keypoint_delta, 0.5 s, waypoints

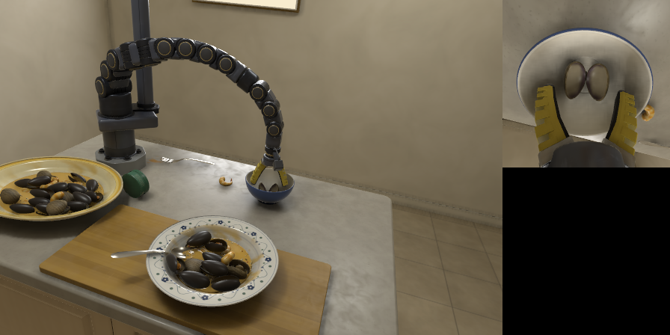R 95 497 905, 0 100 0, -100 0 0, 67. Camera 558, 4 45 89, 100 -8 0

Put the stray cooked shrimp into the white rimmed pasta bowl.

R440450540487500500513500500
